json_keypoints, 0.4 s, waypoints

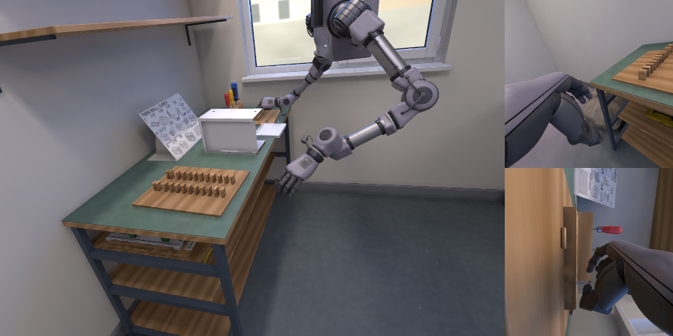R 332 -647 855, 39 -79 -47, 91 24 34, 12, tips 15 27 108, 23 65 109, 5 44 74, -11 40 66, -27 37 60. L 331 432 878, 42 -13 -90, -71 -66 -24, 65, tips 15 -6 124, 24 -87 125, 5 -87 125, -14 -86 122, -36 -87 109. Base. Camera 436 1278 1417, 1 -88 -47, -99 5 -11
{"right": {"points": [285.4, -552.7, 911.7, 317.7, -651.3, 849.3, 347.0, -643.4, 860.4], "thumb": [15.1, 27.1, 107.8], "index": [22.5, 65.1, 109.4], "middle": [5.0, 43.6, 74.4], "ring": [-11.3, 40.1, 65.7], "little": [-27.0, 37.4, 59.6]}, "left": {"points": [280.0, 447.6, 985.4, 300.8, 403.7, 867.6, 361.2, 460.4, 888.1], "thumb": [14.8, -6.5, 124.1], "index": [24.1, -86.9, 125.3], "middle": [5.0, -86.8, 125.4], "ring": [-14.3, -86.4, 122.2], "little": [-36.5, -87.2, 109.5]}, "base": [0.0, 0.0, 0.000]}

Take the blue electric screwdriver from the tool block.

{"right": {"points": [282.8, -547.6, 941.9, 314.9, -646.3, 879.5, 344.3, -638.4, 890.5], "thumb": [15.1, 27.2, 107.8], "index": [22.6, 65.2, 109.4], "middle": [5.0, 43.6, 74.6], "ring": [-11.5, 40.0, 65.3], "little": [-27.3, 37.3, 59.0]}, "left": {"points": [280.0, 447.3, 985.3, 300.8, 403.6, 867.6, 361.2, 460.2, 888.0], "thumb": [14.9, -6.6, 124.2], "index": [24.1, -87.1, 125.3], "middle": [5.0, -86.6, 125.3], "ring": [-14.4, -86.6, 122.4], "little": [-37.0, -87.2, 108.9]}, "base": [0.2, 0.0, 0.000]}
